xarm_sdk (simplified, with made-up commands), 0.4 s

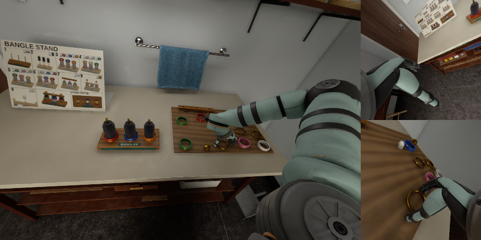R 369 -529 20, 4 -3 -100, -34 -94 2, 69, tips 13 -1 105, 17 80 105, 3 80 105. L 337 400 306, 0 0 -100, -100 0 0, 81, tips 13 10 103, 18 -89 104, 3 -90 105. Base. Head -37 31. Camera 187 -53 522, 55 -51 -66, -58 -80 14
right.set_servo_cartesian([368.5, -529.3, 19.5, 179.1, -2.8, -19.7])
right.set_gripper_position(723)
right.move_thumb(12.7, -1.2, 104.7)
right.move_index(17.5, 79.8, 105.2)
right.move_middle(3.3, 80.0, 104.8)
left.set_servo_cartesian([336.8, 400.3, 305.8, -179.9, -0.1, -90.0])
left.set_gripper_position(850)
left.move_thumb(12.8, 10.3, 103.3)
left.move_index(17.8, -89.1, 104.3)
left.move_middle(3.4, -89.5, 105.2)
base.move(0.0, 0.0, 0.0)
head.move(-36.8, 31.0)

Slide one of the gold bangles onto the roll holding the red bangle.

right.set_servo_cartesian([368.0, -529.2, 17.4, 179.3, -2.8, -19.7])
right.set_gripper_position(582)
right.move_thumb(12.9, 7.8, 104.6)
right.move_index(17.5, 73.8, 105.2)
right.move_middle(3.5, 74.0, 105.8)
left.set_servo_cartesian([336.9, 399.9, 305.8, -179.9, 0.0, -90.0])
base.move(-0.1, 0.1, 0.0)
head.move(-36.7, 31.0)
